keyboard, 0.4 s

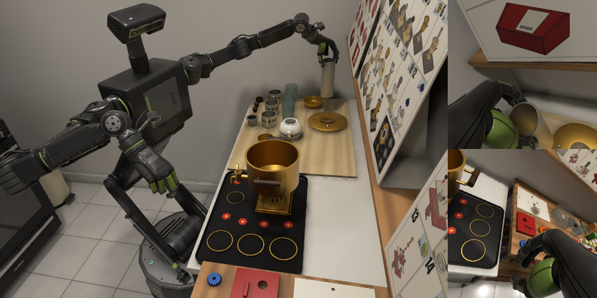R -227 572 667, -1 100 1, 81 1 -58, 18, tips 15 30 124, 23 63 126, 6 63 125, -10 40 66, -21 39 60. L 408 555 1424, 12 97 -22, -89 1 -45, 50, tips 15 -14 124, 24 -79 125, 6 -80 125, -10 -42 57, -22 -41 52. Base. Camera 827, -7 56 82, 99 12 0

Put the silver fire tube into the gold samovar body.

L> a61 r33 s64 e3 x15 ring -1 -1 -1 little 0 -1 -1
